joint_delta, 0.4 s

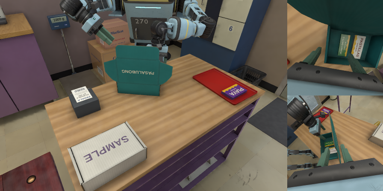R joints 122 19 -71 38 119 -89 -66, 681 -126 318, -1 71 -70, 100 -1 -2, 35. L joints 107 22 -77 87 70 -91 57, 586 86 132, 19 -3 -98, -9 -100 1, 86. Torso joints 387. Base. Camera 1449 122 624, -77 -9 -63, -12 99 0

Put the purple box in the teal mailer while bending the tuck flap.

R502500500501500500501500 L481674520576531554311500 B500500500
